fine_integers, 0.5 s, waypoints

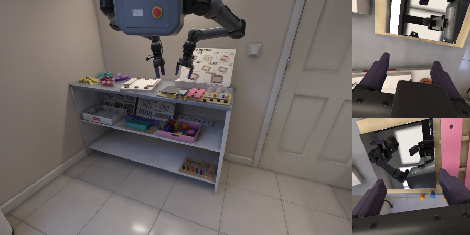R 317 -123 966, 4 21 -98, -16 -96 -21, 94. L 367 67 951, 1 -14 -99, -98 20 -4, 76. Base. Camera -967 -316 1239, 88 17 -44, 19 -98 1
31679,-12262,96638,-29208,2474,-266,9400,36733,6653,95082,19306,-23703,1825,7643,0,0,0

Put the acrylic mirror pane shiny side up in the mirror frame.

31677,-12139,88276,-29279,2680,-155,9400,34701,5178,87319,19321,-23127,1551,7643,56,-1,0
